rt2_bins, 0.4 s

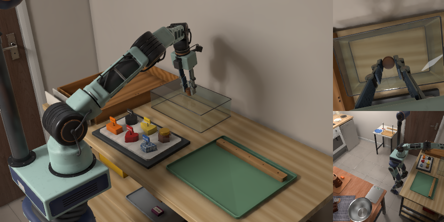R 708 186 120, 17 1 -98, 10 -100 1, 33. Base. Camera -410 -1037 947, 55 68 -49, 76 -65 -5

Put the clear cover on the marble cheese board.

0 128 128 148 128 127 128 212 128 128 128
